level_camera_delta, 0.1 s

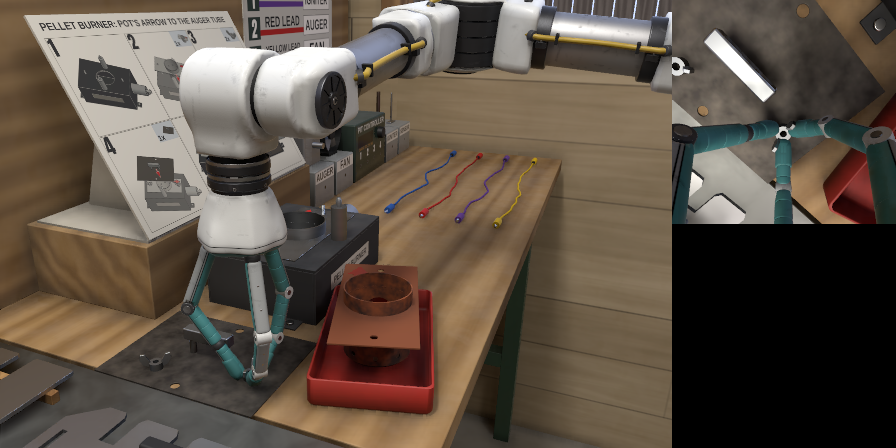R -91 365 548, 0 100 -1, 99 0 -12, 9, tips 0 -12 197, 9 6 197, -9 4 197. Base. Camera 1236, 0 34 94, 100 0 0

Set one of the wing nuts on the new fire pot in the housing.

R500492500500500500491t500512496i483490493m515492494 B500500500
